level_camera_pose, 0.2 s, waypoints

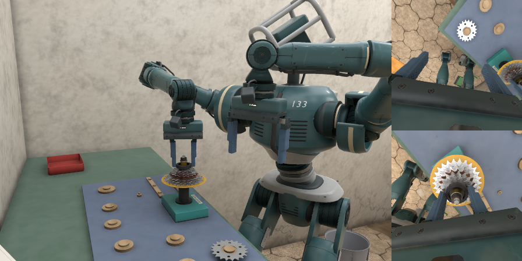R -34 283 919, 1 100 -1, -100 1 -3, 44. L 133 192 698, -1 100 0, -78 -1 62, 110. Base. Camera 445, 0 20 98, 100 0 0
R491571480501600499400501497044 L533548425499600500422499562110 B500500500

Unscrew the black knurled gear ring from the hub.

R491571480501600499400501497084
